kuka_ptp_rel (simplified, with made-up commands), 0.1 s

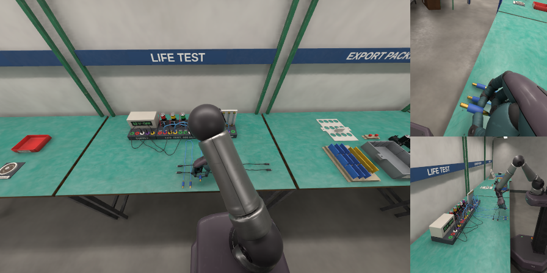R joints -31 50 -30 108 -112 -74 59, 362 168 71, -45 2 -89, 5 100 0, 1, tips 18 35 105, 19 57 107, 6 45 62, -10 44 55, -22 42 51. Torso joints 700. Base. Camera 21 152 784, 67 -2 -74, -3 -100 0

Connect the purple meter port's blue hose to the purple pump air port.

PTP_REL {A1 -0.76, A2 -2.48, A3 -0.84, A4 1.16, A5 0.23, A6 1.99, A7 -1.94}
GRIP(0.0)
